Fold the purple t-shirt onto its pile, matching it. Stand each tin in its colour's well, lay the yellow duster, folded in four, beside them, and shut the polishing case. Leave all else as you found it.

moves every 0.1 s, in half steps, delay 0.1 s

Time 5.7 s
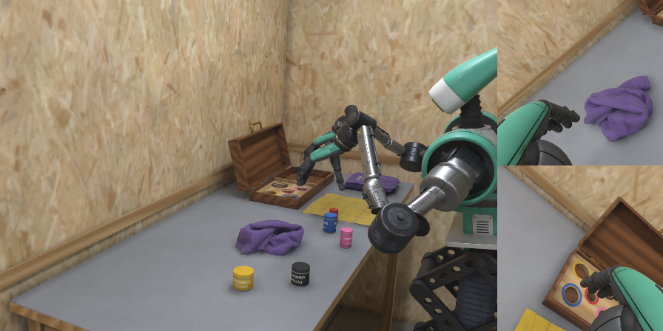C515 R571626713500600500411500546096t515488623i521606624m504606625r487607622l472604602e662621729 L557612607499600500589501455096t515512623i521394624m504394625r488393622l472396602e587614527

hold
R513492506500506500500
R532482516500518500500
R547474522500526500500
R551472524500528500500 L502498500
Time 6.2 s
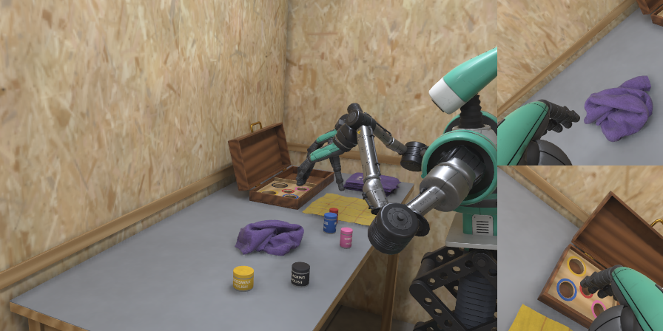C515 R575624715499600500415500553096t515488623i521606624m504606625r487607622l472604602e664621729 L556612607500600500589501455096t515512623i521394624m504394625r488393622l472396602e587614527

R549472524500528500500
R547474524500526498500e525474521
R549474524500526498500e532456530
R550472526500528500500e536448532
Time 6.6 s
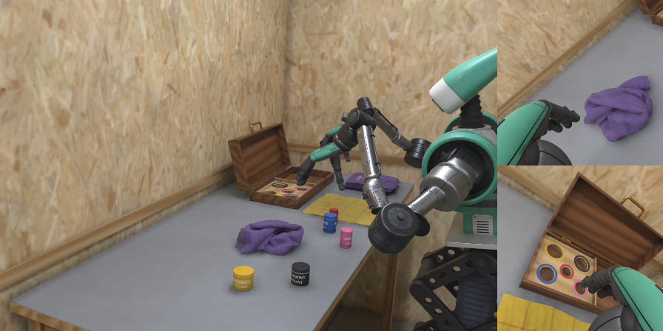C515 R586619720499600500427500568096t515488623i521606624m504606625r487607622l472604602e668618732 L557612607500600500589501455096t515512623i521394624m504394625r488393622l472396602e587614527

R550472526500528500500e538448529
R549470524500526498500e538446525
R549472524500526498500e539448521
R549472524500526500500e539448517
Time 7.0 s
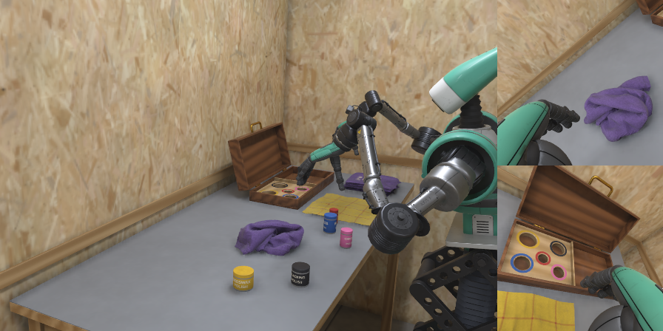C515 R596613725499600500442500581096t515488623i521606624m504606625r487607622l472604602e677607739 L557612607500600500589501455096t515512623i521394624m504394625r488393622l472396602e587614527

R550472526500528500500e540450515
R550472526500528498500e542446513
R549472524500528498500e546440510
R549474524500526500500e549440506
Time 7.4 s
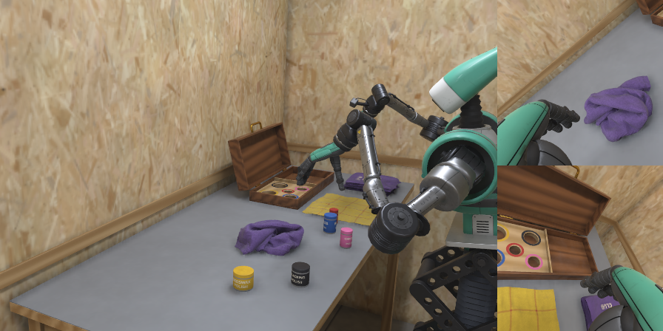C515 R606608730500600500459500591096t515488623i521606624m504606625r487607622l472604602e685597742 L557612607500600500589501455096t515512623i521394624m504394625r488393622l472396602e587613527

R549472524500526500500e549444502
R549472524500528500500e548440498
R549472524500528498500e546444494 Le500500502
R547472524500526500500e545450490 Le500504502
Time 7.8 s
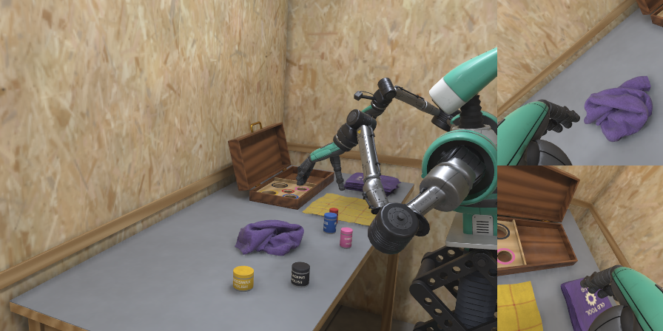C515 R616602735499600500478499598096t515488623i521606624m504606625r487607622l472604602e695584742 L557612607500600500589501455096t515512623i521394624m504394625r488393622l472396602e587614527

R545474522498524500500e543454486
R543474521500524500500e541458487
R539478519500522498500e535464487
R524486511e519478492
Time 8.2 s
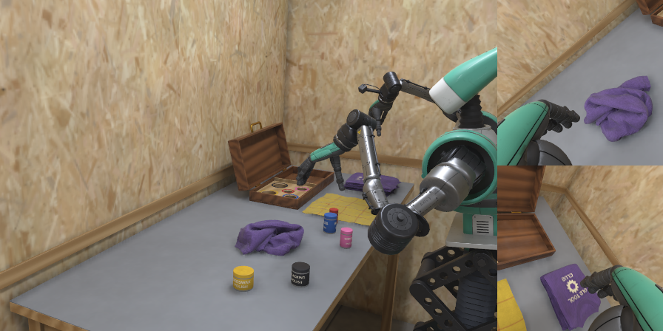C515 R626597740499600500495500600096t515488623i521606624m504606625r487607622l472604602e705575740 L557612607500600500589501455096t515512623i521394624m504394625r488393622l472396602e587614527

hold
R500500500500500500500
hold
R498500498t500504501i500497501m500496500r500496500l500497502
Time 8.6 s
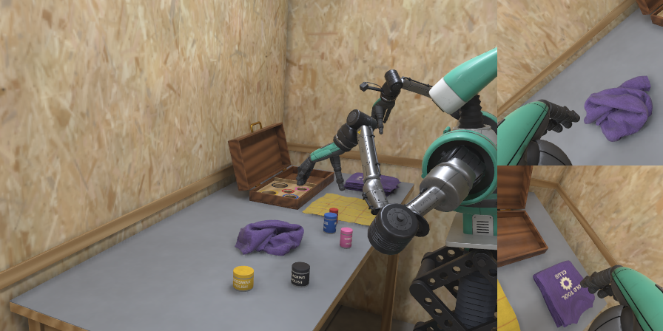C515 R628596741500600500499500600096t515488623i521606624m504606625r487607622l472604602e707572739 L557612607500600500589501455096t515512623i521394624m504394625r488393622l472396602e587614527

R491502493502498500500t500509501i500491501m500491500r500491500l500493504
R480506484502494500500t500511501i500489501m500488500r500488500l500491504
R464512472500490500500t500513500i500488500m500488500r500488500l501491504
R449518462500486500500t500512500i500489500m500488500r500488500l501492503
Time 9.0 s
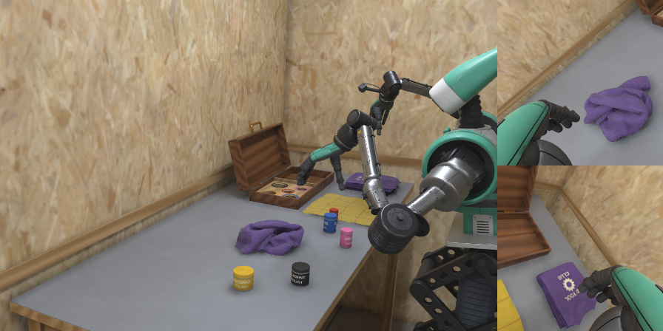C515 R625597739500600501496499600083t515498624i521595626m504596625r488596622l472596606e705571739 L557612607499600500589501455096t515512623i521394624m504394625r488393622l472396602e587614527

R436524454500484500500t500506500i500497500m500498500r500494500
R429528447500482500500m500499500r500499500l500495501e441464493
R426528445500480500500t500502500i500501500m500499500r500498500l500497501
R426526445500480500500t500514500i500493500m500495500
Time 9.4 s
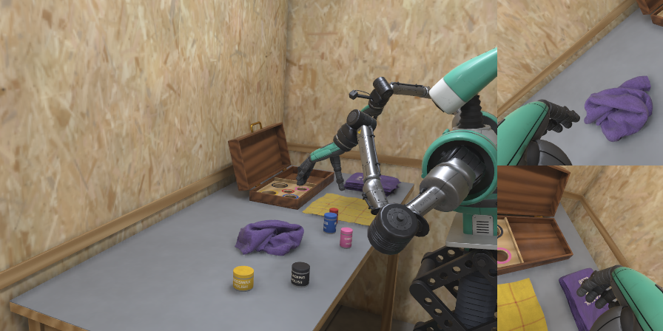C515 R614602730500600501486500599069t515506624i521590626m504590625r488588622l473589609e695565738 L557612607499600500589501455096t515512623i521394624m504394625r488393622l472396602e587614527

R426528445498480502500t501525498i500487500m500493500
R427528447498480502500t500499500i500499500m500498500
R427528447500480502500i500502500e431482481
R426528445500482502500m500501500e430484477
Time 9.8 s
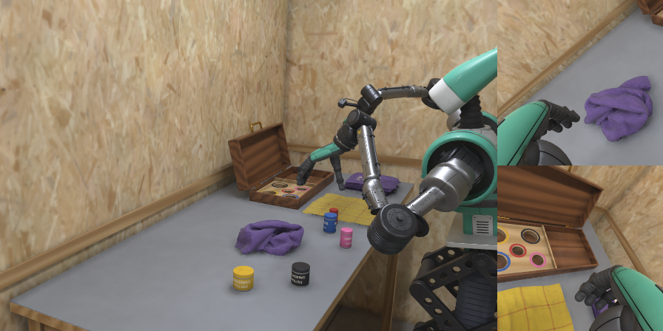C515 R598608719500600500472500596045t516523624i521581626m504584625r488586622l473588609e681561736 L557612607499600500589501455096t515512623i521394624m504394625r488393622l472396602e587614527

R426528445500482502500e430490475
R428528445498480500500e430498473
R427526447500480500500t500499500e432500470
R427528447500480502500e433504468
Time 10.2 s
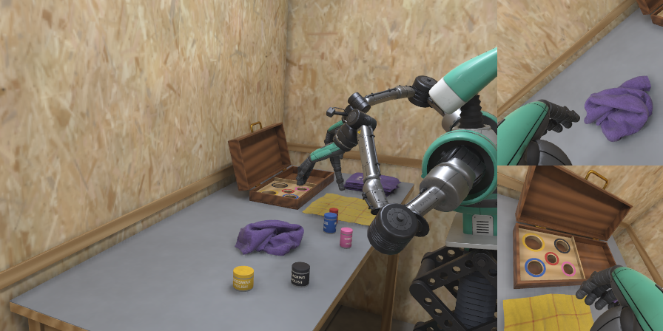C515 R581614706501600500458500591061t515509624i521585626m504585625r488586622l473588609e666558730 L557612607499600500589501455096t515512623i521394624m504394625r488393622l472396602e587614527

R427528447500480502500e435508466
R427528447500480502500e437512464
R427528447500482502500e441512461
R427528447500482502500
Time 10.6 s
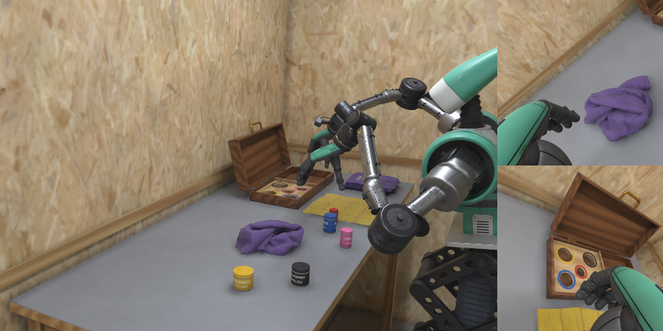C515 R566621695501600500445500584062t515508625i521585626m504585625r488586622l473588609e651560723 L557612607499600500589501455096t515512623i521394624m504394625r488393622l472396602e587614527

R429532449500482502500
R431538450500484502500
R434544454500486502500
R436550456498488502500
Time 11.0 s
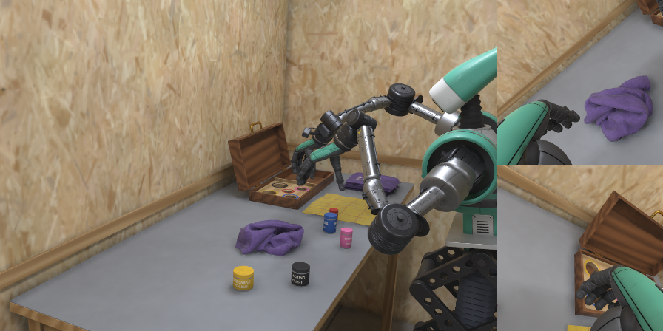C515 R551628684500600501436500577062t515508625i521585626m504585625r488586622l473588609e639564714 L557612607499600500589501455096t515512623i521394624m504394625r488393622l472396602e587614527

R440556459500490502500e453536450
R441560461500490502500e457538447
R441562461500492500500e458544441
R443562463500492500500
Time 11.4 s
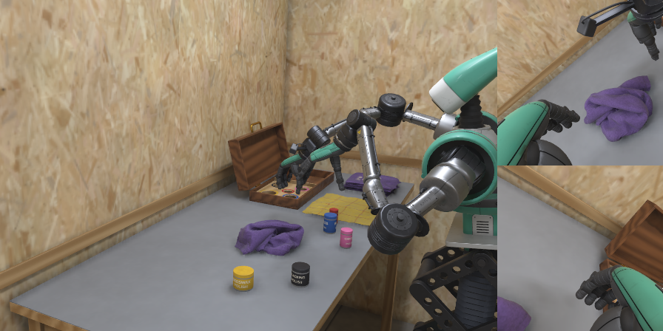C515 R540638677500600500430500572062t515508625i521585626m504585625r488586622l473588609e629572704 L557612607499600500589501455096t515512623i521394624m504394625r488393622l472396602e587614527

R449554466500492502500
R458544473e478556456
R470530484500496502500e486550470
R483520492e492534481
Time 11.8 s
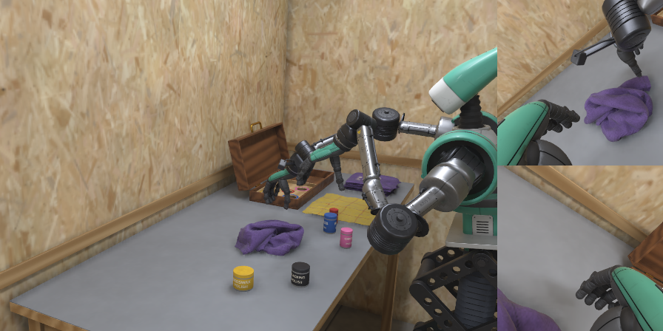C515 R529650669501600500427501568062t515508625i521585626m504585625r488586622l473588609e622583692 L557612607500600500589501455096t515512623i521394624m504394625r488393622l472396602e587614527

R492508499
hold
hold
hold
hold
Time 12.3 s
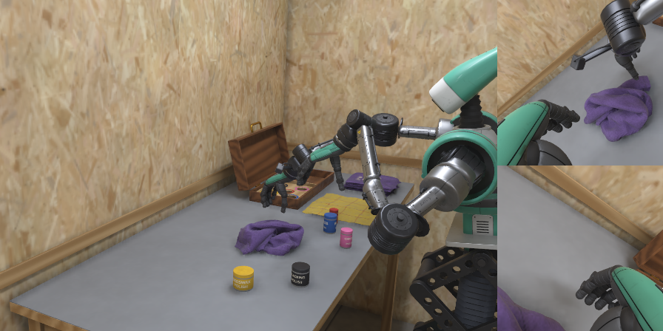C515 R527652668500600500426500567062t515508625i521585626m504585625r488586622l473588609e621587689 L557612607500600500589501455096t515512623i521394624m504394625r488393622l472396602e587614527

hold
R500502500
R502508498
R502512498
R502512498
R500512498e500516500
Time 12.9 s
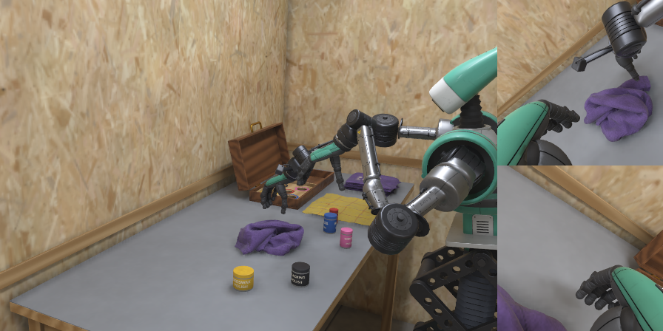C515 R527654668500600500426500567062t515508625i521585626m504585625r488586622l473588609e621588689 L557612607500600500589501455096t515512623i521394624m504394625r488393622l472396602e587614527

R502512498e500518500
R502512500e500514500
R500510500e500510500
R502512498e500512500
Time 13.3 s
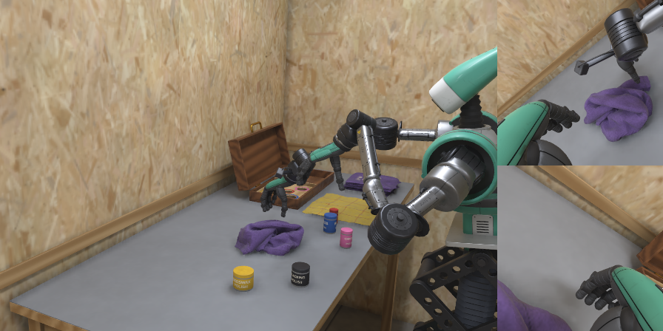C515 R527656667500600500426500567062t515508625i521585626m504585625r488586622l473588609e621591689 L557612607500600500589501455096t515512623i521394624m504394625r488393622l472396602e587614527

R502510498e500512500
R500510498
R502512498
R502512498
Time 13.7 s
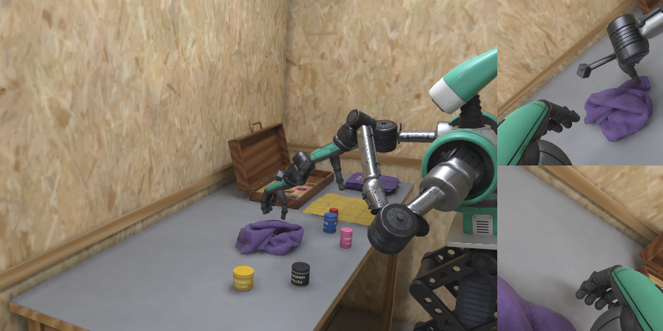C515 R527658667500600500426500567062t515508625i521585626m504585625r488586622l473588609e621593689 L557612607500600500589501455096t515512623i521394624m504394625r488393622l472396602e587614527

R500512500
R500512500e500514500
R502510498e502516500
R502512500e502514500
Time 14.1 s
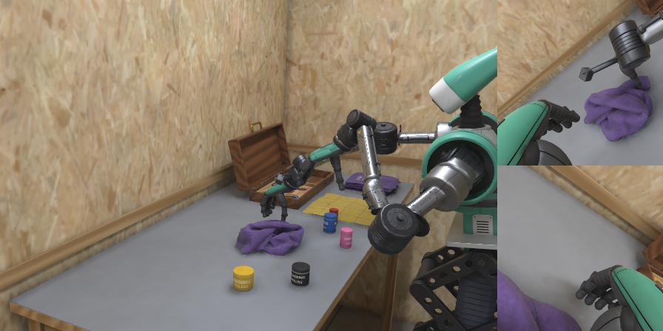C515 R527661667500600500426500567062t515508625i521585626m504585625r488586622l473588609e621595688 L557612607499600500589501455096t515512623i521394624m504394625r488393622l472396602e587614527

R500510500e502510498
R502514500e500512498
R500510500e500510498
R500510500e500510498
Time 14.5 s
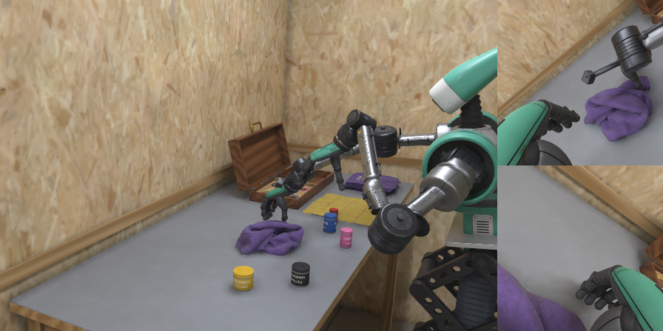C515 R527664666500600500426500567062t515508625i521585626m504585625r488586622l473588609e621598688 L557612607500600500589501455096t515512623i521394624m504394625r488393622l472396602e587614527

R500512500e500510498
R500512500e502512498
R500510500
R500510500
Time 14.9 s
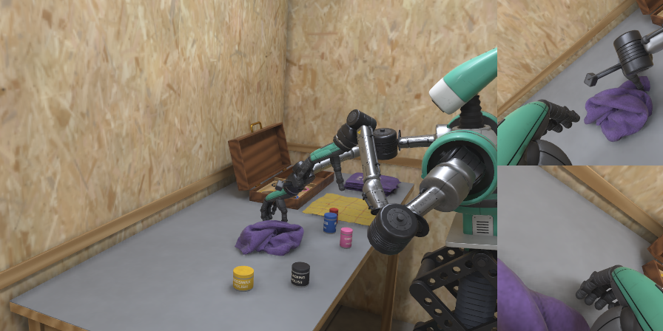C515 R527666666500600500426500567062t515508625i521585626m504585625r488586622l473588609e621600688 L557612607499600500589501455096t515512623i521394624m504394625r488393622l472396602e587614527

R502512500
R502512500
R500512500
R500512500e501514496
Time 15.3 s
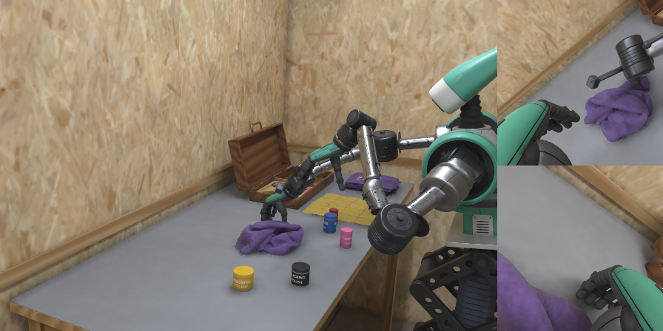C515 R527669666500600500426500567062t515508625i521585626m504585625r488586622l473588609e621602687 L557612607500600500589501455096t515512623i521394624m504394625r488393622l472396602e587614527

R500510500e501516496
R500510500e502514498
R502514500e501512496
R500500500i500501500e500498500
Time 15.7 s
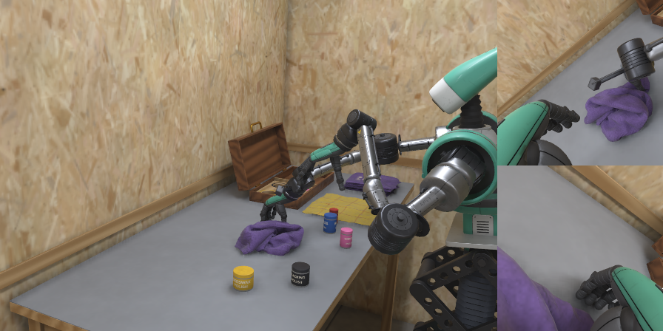C515 R527670666500600500426500567062t515508625i521585626m504585625r488586622l473588609e621604687 L557612607499600500589501455096t515512623i521394624m504394625r488393622l472396602e587614527

hold
hold
hold
R502500500m500501500
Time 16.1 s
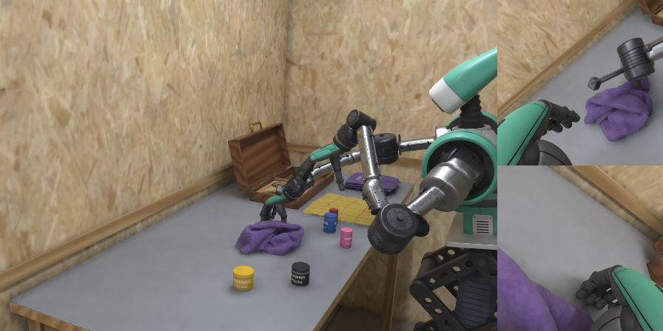C515 R527670667500600500426500567062t515508624i521585626m504585625r488586622l473588609e621604687 L557612607500600500589501455096t515512623i521394624m504394625r488393622l472396602e587614527

hold
Rr500497500l500497500
Rt500506500i500497500m500498500r500494500l500495500
Rt501515499i500493500m500496500
R500502500t501524497i500488499m500493499l500498500
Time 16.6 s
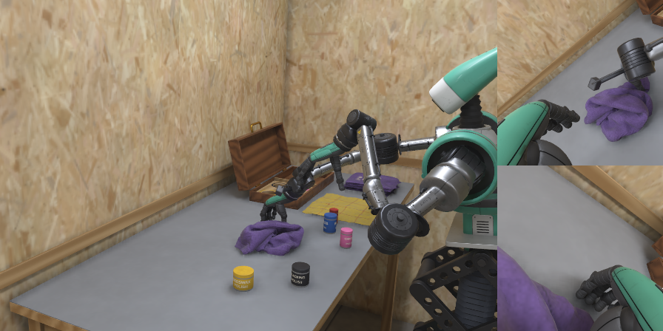C515 R527670666500600500426500567059t515511625i521585626m504585625r488582622l473584610e621604687 L557612607499600500589501455096t515512623i521394624m504394625r488393622l472396602e587614527

Rt500497500i500499500m500499500r500502500l500502500
Ri500503500
R502502500i500506500m500502501
hold
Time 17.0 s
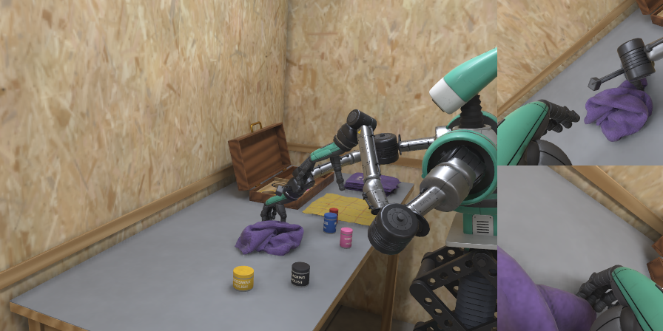C515 R527670666500600500426500567053t515514624i521580625m504583625r488583622l473585609e621604687 L557612607499600500589501455096t515512623i521394624m504394625r488393622l472396602e587614527

R500504502i500504500
hold
Rt500502500i500499500r500497500l500497500
Rt500509499i500495500m500498500r500495500l500494500
R500506500t501516499i500491500m500496500r500495500
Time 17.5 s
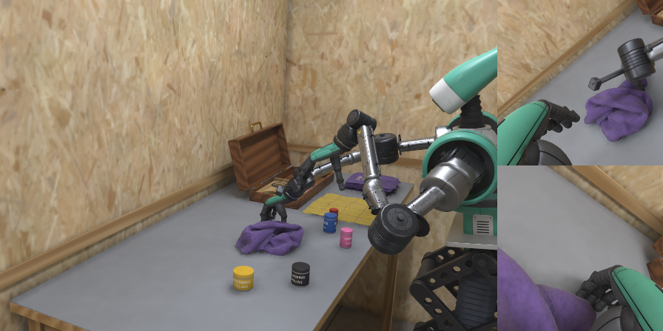C515 R527670666500600500426500567057t515511624i521584625m504582625r488583622l473584610e621604687 L557612607499600500589501455096t515512623i521394624m504394625r488393622l472396602e587614527

Rt501520497i500490499m500495499
Rt501518497i500488499m500493499r500496500l500497500
R504504498t500508498i500491499m500494499r500494500l500495500
Rt500501500m500495500r500493500l500494500
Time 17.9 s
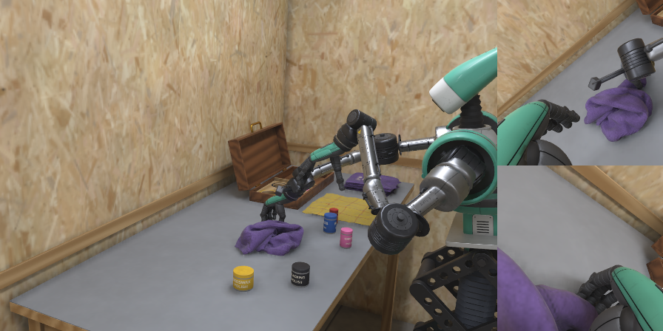C515 R527670667499600500426499567031t516531622i521577625m504577624r488577622l473579609e621604687 L557612607499600500589501455096t515512623i521394624m504394625r488393622l472396602e587614527

R502504500t499496501r500494500l500494500
Rm500498501r500496500
Rt499496502i500498501r500497500l500497500
R502506498t500502500i500496500m500498500
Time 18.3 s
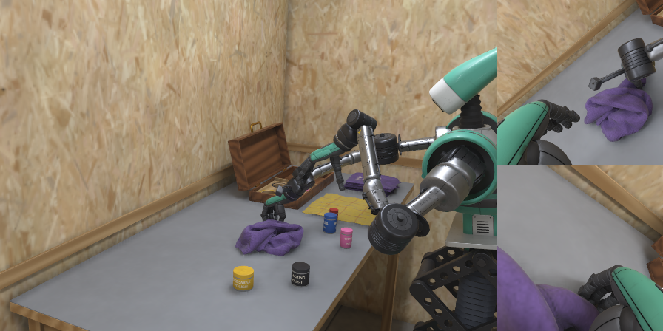C515 R527670667499600500426500567028t515530623i521572625m504572625r488569622l473571609e622604687 L557612607499600500589501455096t515512623i521394624m504394625r488393622l472396602e587614527

R502506498t501510497i500492499m500496499l500498500
R502506498t502520493i500487497m500493498r500498500l500498500
Rt502519493i499486497m500493498l500498500
Rt502517493i499488497m500493499r500497500l500498500
Rt501512496i499490498m500494499r500497500l500497500
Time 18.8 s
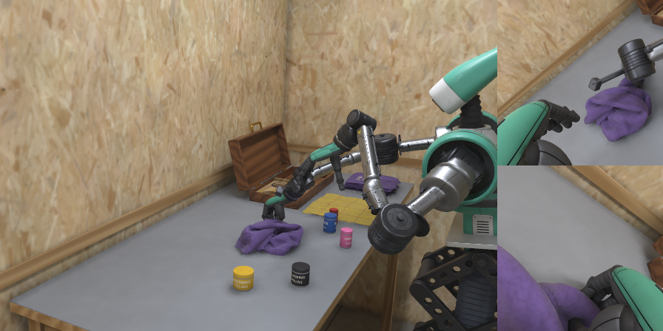C515 R527671667500600500426500567005t517544618i521563623m504566623r488567622l473569610e622604687 L557612607500600500589501455096t515512623i521394624m504394625r488393622l472396602e587614527

Rt501513495i500489497m500494499r500497500l500496500
R502504500t502514494i500488497m500494499r500497500l500496500
Rt502516493i500486496m500493499r500496500l500496500
Rm500493498
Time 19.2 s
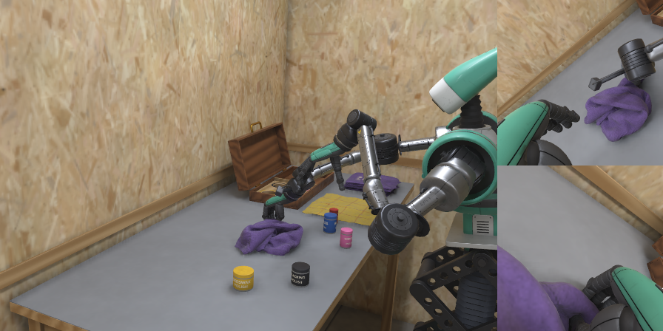C515 R527671667500600500426500567002t517546619i521563624m504563624r488563622l472565610e622604687 L557612607499600500589501455096t515512623i521394624m504394625r488393622l472396602e587614527

Rt502517492i499485496m500492498r500497500l500497500
Rt502518491i499484495r500497500
Rm501492497l500498500
Rt502519491i499483494m501492497r500498500l500498500
hold
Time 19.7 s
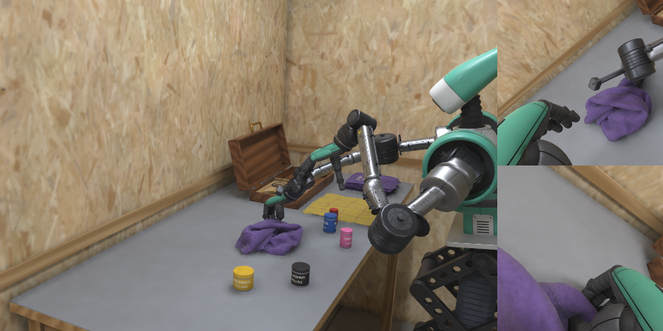C515 R527670667499600500426500567001t517545620i521562625m504561625r488558622l472560610e622604687 L557612607499600500589501455096t515512623i521394624m504394625r488393622l472396602e587614527

hold
R502506500t502520490m500491497r500499500
R502504500l500499500
Ri500482494
Rr500499500
Rm501491496
Rt502521489i499482493r500499500l500499500
Rm501490496
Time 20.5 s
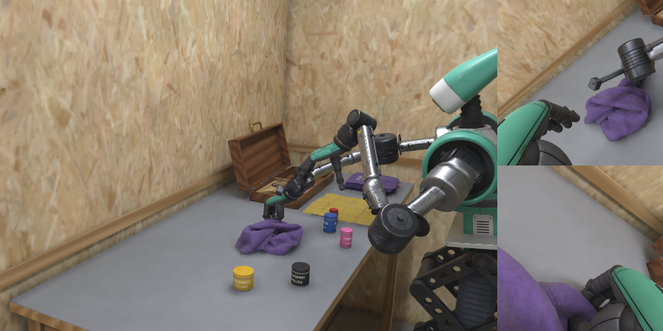C515 R527670667500600500426500567001t517545621i521562625m504561625r488556622l472558610e622604687 L557612607499600500589501455096t515512623i521394624m504394625r488393622l472396602e587614527

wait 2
R500500498 L498500498e503492492
R500490498502498500500i499481493 L498500496500502500500e508486483
R499470496e503500508 L495498493500504502500e513480476
R497452494502496502500 L495496489502506504500e519480471
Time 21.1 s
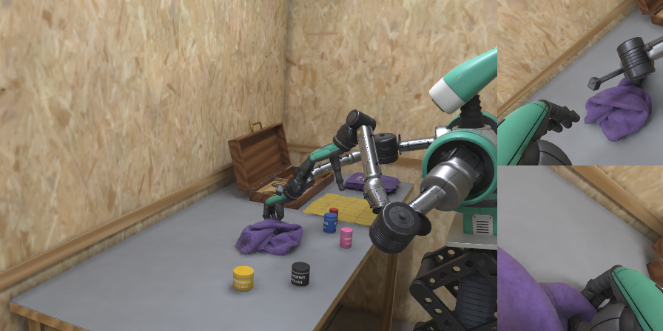C515 R527669666500600501426499567001t517545621i521562625m504560625r488556622l472557610e621603687 L556612606499600500589501454096t515512623i521394624m504394625r488393622l472396602e588613526

R497440492502496504500 L492496487502508504500e521486471
R495430493505496505500t502522489r500499500 L490496485502508504500e523492473
R497428490505494505500 L490498485502508504500
R496428488505494505500 L490498485505510505500
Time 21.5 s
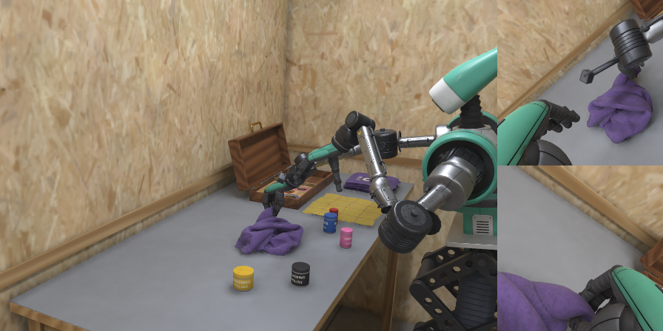C515 R526656665497600503424496565001t517545621i521562625m504560625r488555622l472557610e621600689 L554611604497600502586504449096t515512623i521394624m504394625r488393622l472396602e591610520

R496430488505492507500l500499500 L490498485505510505500
R496430488507492509500 L488496485505510507500e523520489
R494430487508490513500 L488496485505510507500e520526495
R496430484508490515500 L488496483507510507500e522536499
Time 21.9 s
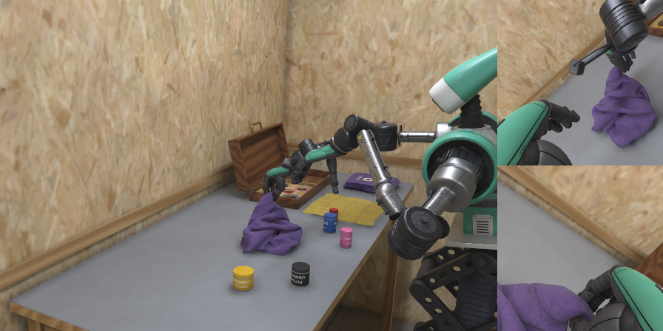C515 R525642663491599507421488560001t517545621i521562626m504561625r488555622l472556610e622594691 L552610601492600506582510443096t515512623i521394624m504394625r488393622l472396602e596612517

R496430484508490515500 L488498483507510507500
R496428484508490515500 L486496484507510509500
R496432484508488515500e501466506 L486496486507510509500
R496432484510488515500 L488498485507510509500
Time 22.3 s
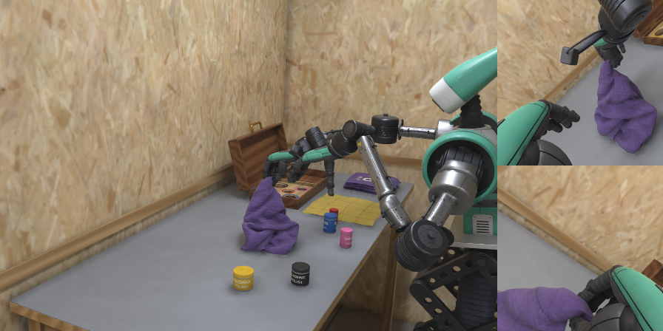C515 R524627659479597512418476553001t517546621i521562626m504561626r488555622l472556609e622588694 L549610598488599512577517438096t515512623i521394624m504394625r488393622l472396602e600620518

R496430484510490515500 L488498485507512509500
R496430484508490515500 L488496483507510507500
R496430484508490515500m501489496 L486496484505510507500
R496430486508488515500 L488496485505510509500
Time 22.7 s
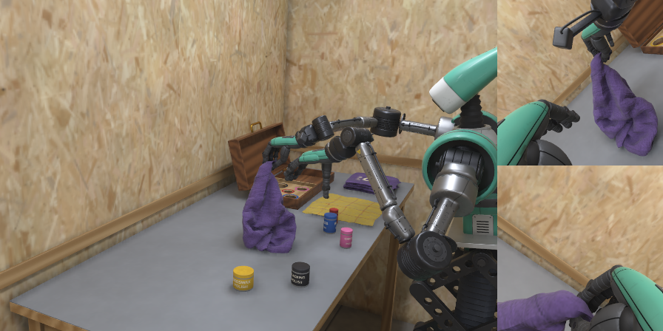C515 R522613656468593516418464544001t517546621i521563626m504561626r488555622l472556609e623581695 L546609594483597518570525434096t515512623i521394624m504394625r488393622l472396602e604627520

R496430486508488515500i499480492e507470505 L488498485507512509500
R496430488508490515500t502522489m500489495r500499500e506470503 L488498485507510507500
R498432486508490515500e506470501 L488496487507510507500
R498432488506490515500e509472505 L488494487509510509500
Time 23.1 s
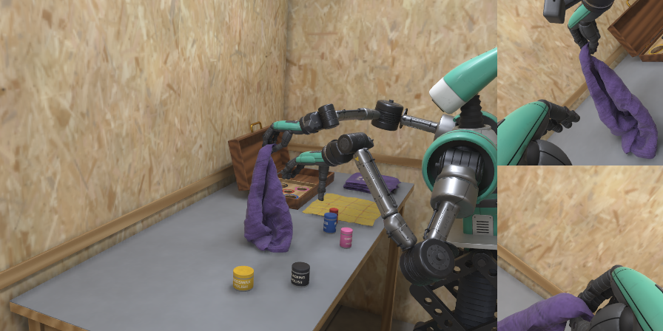C515 R521598654457588519419453536001t517546621i519563626m504560626r488554622l472556609e624576695 L543609592479595524563532430096t515512623i521394624m504394625r488393622l472396602e607632522

R501430492506490517500i501479493 L489494489509510507500
R503428494506490517500i501479492l500499500 L491496491509508507500
R503428496504490518500 L491494493509508507500
R503430496504490518500t501522488i499478492 L491494493511508507500
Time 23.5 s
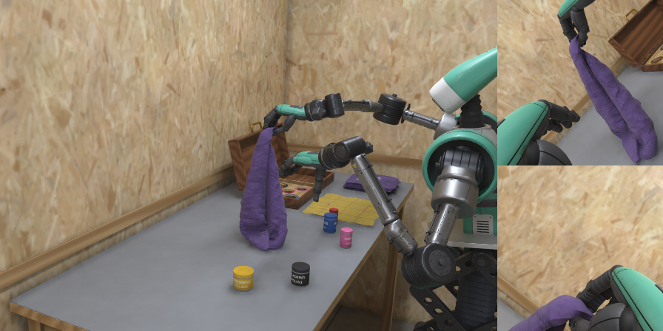C515 R521584652446582519423443527000t518546621i521563626m504560626r488554622l472556610e626570697 L541608590476592532557540428096t515512623i521394624m504394625r488393622l472396602e609635524

R504430498505490520500e512478513 L489492491511510507500
R504430498505490520500e514476512 L491494491509510507500
R505430495504490518500r500499500e513476510 L491494493509508507500
R505430495504490518500m501488495 L491494493509508507500
